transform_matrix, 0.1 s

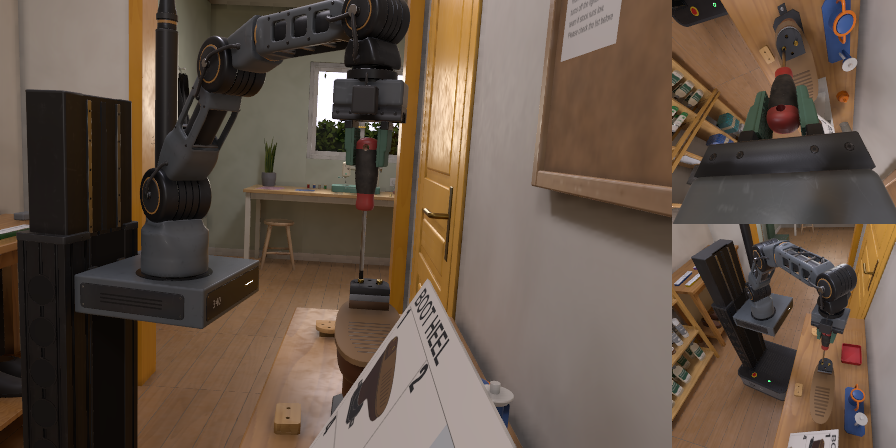R 509 -280 376, 0 -1 -100, 100 -3 0, 31. Base. Camera 637 -1034 390, -21 97 -14, 97 22 5
matrix: 0.032 0.999 0.003 0.509 0.999 -0.032 -0.005 -0.280 -0.005 0.003 -1.000 0.376; gripper: 0.031
base: 0.000 0.000 0.000

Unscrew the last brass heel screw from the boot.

matrix: 0.024 1.000 0.004 0.511 1.000 -0.024 -0.006 -0.280 -0.006 0.004 -1.000 0.375; gripper: 0.021
